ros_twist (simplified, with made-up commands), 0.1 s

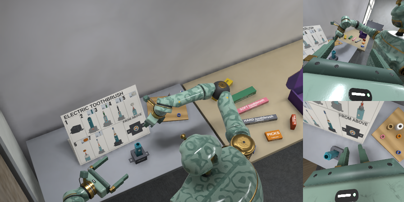R 560 -146 158, 43 11 -90, 23 -97 -1, 28. L 409 203 343, -3 -100 -7, -100 3 2, 110. Base. Camera -254 666 1729, 44 -46 -77, -74 -67 -2

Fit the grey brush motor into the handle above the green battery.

right_twist: {linear: {x: 0.071, y: -0.223, z: -0.015}, angular: {x: -0.03, y: -0.01, z: -0.45}}
right_gripper: {position: 0.028}
left_twist: {linear: {x: 0.000, y: 0.000, z: 0.000}, angular: {x: 0.00, y: 0.00, z: 0.00}}
left_gripper: {position: 0.110}
cmd_vel: {linear: {x: 0.000, y: 0.000}, angular: {z: 0.00}}
